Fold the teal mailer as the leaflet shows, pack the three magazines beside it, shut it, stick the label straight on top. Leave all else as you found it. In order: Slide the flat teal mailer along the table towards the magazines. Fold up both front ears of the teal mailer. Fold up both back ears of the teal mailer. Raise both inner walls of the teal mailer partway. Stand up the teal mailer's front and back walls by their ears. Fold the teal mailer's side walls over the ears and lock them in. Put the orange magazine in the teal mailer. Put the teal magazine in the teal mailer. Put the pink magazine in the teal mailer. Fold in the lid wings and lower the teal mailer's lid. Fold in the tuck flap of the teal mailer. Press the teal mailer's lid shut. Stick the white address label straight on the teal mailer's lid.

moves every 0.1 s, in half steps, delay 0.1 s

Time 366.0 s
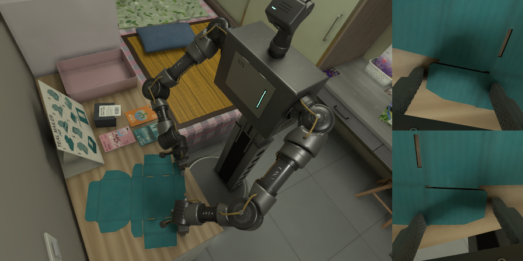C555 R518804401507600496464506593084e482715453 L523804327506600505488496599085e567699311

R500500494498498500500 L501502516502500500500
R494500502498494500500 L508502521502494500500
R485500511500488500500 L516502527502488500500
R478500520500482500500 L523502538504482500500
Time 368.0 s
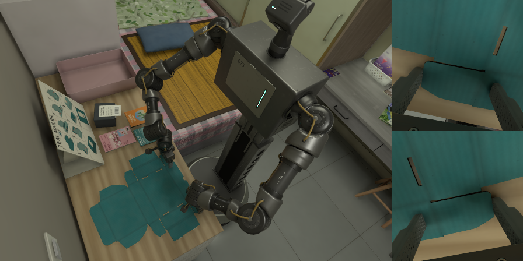C555 R500804411507600501446503584086e474709461 L538804352503600506445497583086e578709312

R507478490502500502500 L493478510498500498500
R507476492506500504500 L493476510494500496500
R507476492510500505500 L495474508490500493500
R507474488512500505500 L493474510488500493500e455478517
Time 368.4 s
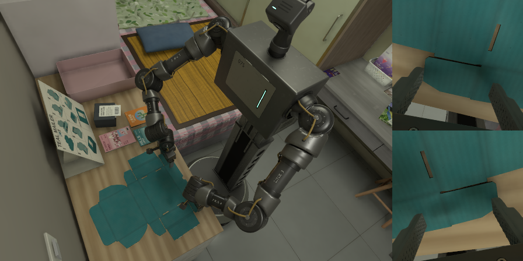C555 R501799409505600504446500584084e474708459 L537800354506600504445500583084e575708313

R505478490510500507500e504478452 L493478510490502493500
R500492500504500502500 L500492500496500498500
R493510512496500498500 L507510490504500504500
R488526521486500499500 L514526479507500513500
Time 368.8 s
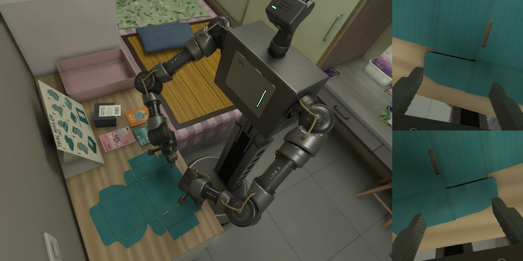C555 R502796408503600508446495584084e474704451 L537797355509600499445506583084e568705315

R486532523476500504500 L516532479508500523500
R491528517469500510500 L511528485506500531500
R499518508467500510500 L504518496505500535500
R504508496475500508500 L498508506504500526500
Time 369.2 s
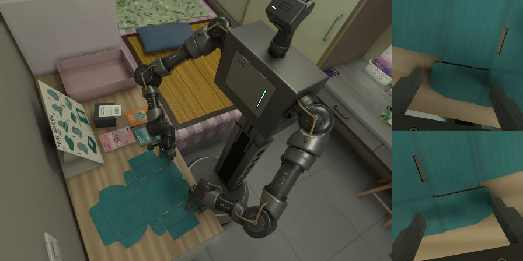C555 R500802412500600491445507584084e472708466 L539802351492600503446493584084e581708308

R507498488486500505500 L493498512503500516500
R509486485490500499500 L489484515505500508500
R505472486490500495500 L491472509508500507500
R505462486488500493500e483482515 L491462511510500507500
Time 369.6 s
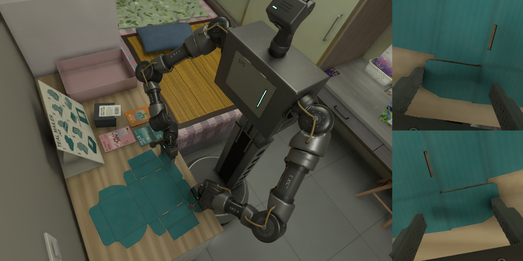C555 R501801410498598481445515582084e472709473 L538801353481598506447485583084e589709306

R509460487488498493500 L493460515510500507500
R509474491 L495472512508500505500
R504488496
hold
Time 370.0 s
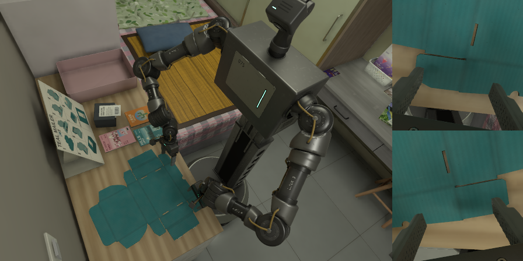C555 R502794407502597475445522581084e469706476 L536794356477597512447478582084e591707303

hold
hold
R493514512508502503500 L507514492492500493500e481496507
R489526519518502505500 L511526483487500487500
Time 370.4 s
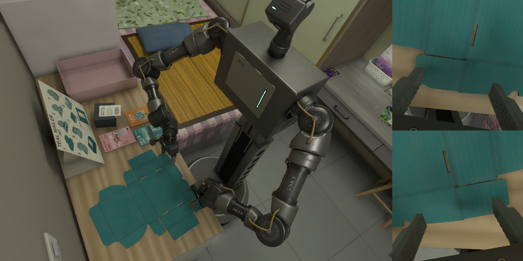C555 R502794408502597475445522581084e469706476 L536795355478597512447478582084e592707303

R487528519524500500500 L510526479490500479500
R489520513525498492500 L509520481498502474500
R489516511523498486500 L507516485502500472500
R493514512521500486500 L509514489502500474500
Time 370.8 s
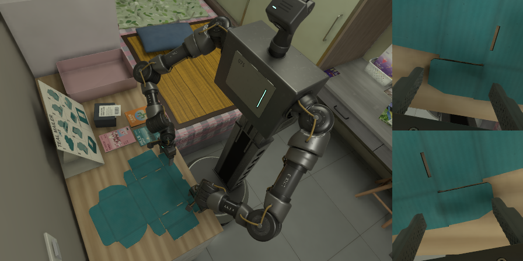C555 R500799411503600491445510583084e471706469 L539800352493599507446490583084e584706306

R495508508515500491500 L504508494501500484500
L502502496
hold
hold
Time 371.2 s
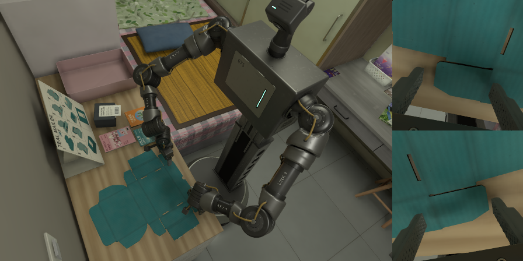C555 R499801412509600499446505584084e471706464 L539801350503600508445495583084e579706308

R494500504500498500500
R488500505
R490500505500498500500
R496500502
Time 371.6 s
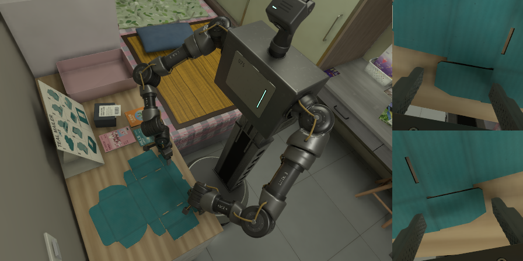C555 R497801413509600500445505583084e471705464 L539801350502600508445495583084e579706308

hold
hold
R502508496 L497508508500500498500
R504518494 L493516514500498498500
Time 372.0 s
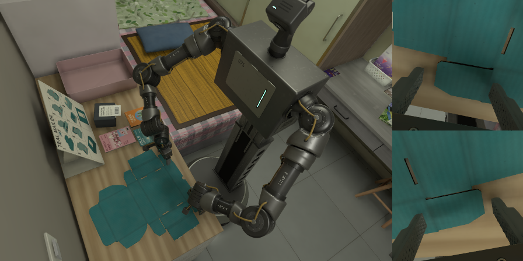C555 R497801413509600500444505583084e471705465 L539801350502600508445495583084e579706308

R507518492 L491516515
R507510492 L491510511
R509504489 L491504513
R511502485 L489502515
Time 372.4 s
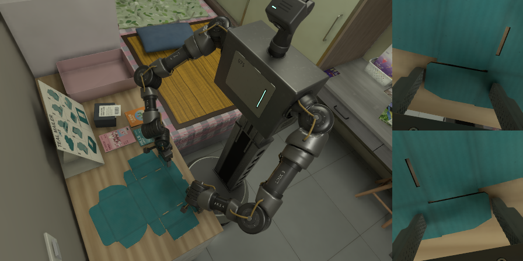C555 R498804412509600500444505583084e472707463 L538804353504600508444496583085e577708311

R507500488
R505498490498500500500 L493498512
R505492492 L493494512
R505488492 L493490510
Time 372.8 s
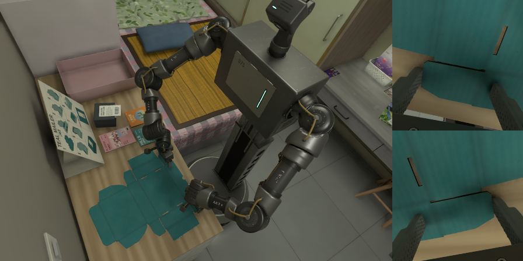C555 R499804411508600501444503583086e473707461 L538804353504600507444497583086e576708312

R505482490500500500500 L493482510500500500500
R507478488502500502500 L493478512498500498500
R509476487506500504500 L491476513494500498500
R511474485508500505500 L489474515492500495500
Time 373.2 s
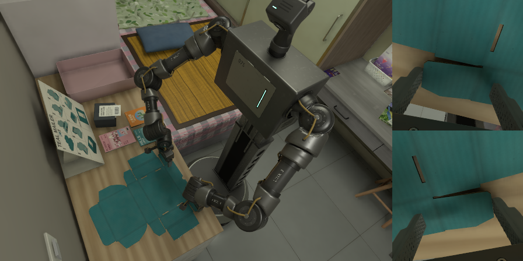C555 R499801411506600504444500583086e473706460 L537801354506600504444500583086e574707313

R511474481508498505500e503484454 L489474519492502495500
R511478481506498504500e501478456 L489476519494502496500e459480517
R505492490500500500500e495486486 L495492510500500500500e482484501
R498510504492500495500 L500510496508500507500
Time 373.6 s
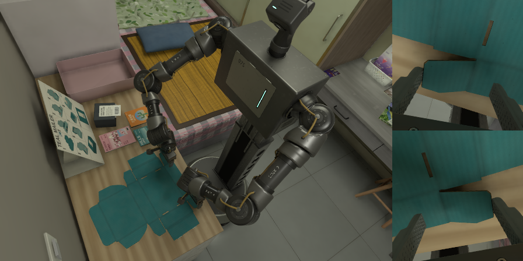C555 R500796409501599510444492582086e473703451 L536796356510599497445508583086e567704316

R491526515482500497500 L509528485511500515500
R488534521474500502500 L513534481510500525500
R491528515467500506500 L511528487508500533500
R497520508465500509500 L506518494505500535500
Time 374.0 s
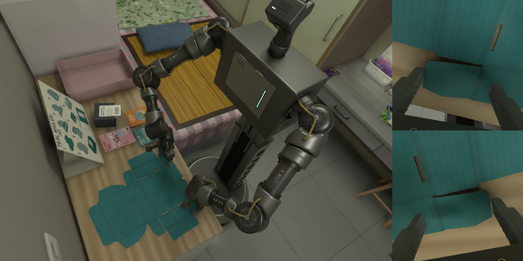C555 R498801412501600498444503583084e471705460 L538801353498600503444497583084e574706311

R504506496473500508500 L498506506502500526500
R509498491486500503500 L493498512503500516500
R507484486490500499500 L491484513505500508500
R505472488490500495500 L493472510508500507500
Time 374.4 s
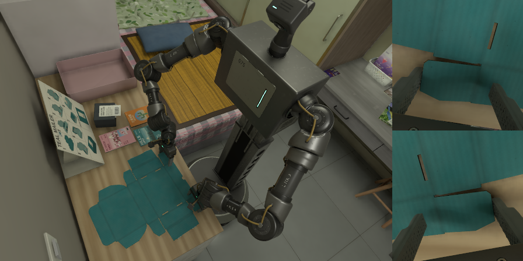C555 R499802411498598482444513582085e471707472 L537802354483598505446487583085e586708306

R509462487488500493500 L491460515510500507500
R511460483488498493500e485482511 L489460517512500507500
R509472487492498495500 L493474514510502505500
L496490506
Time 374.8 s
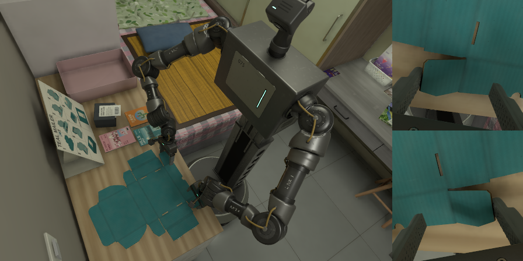C555 R500795408501597475444521580084e468705476 L536795356478597511446479582084e588706303

hold
hold
hold
R509486489494500496500 L493484514504500504500e496492496
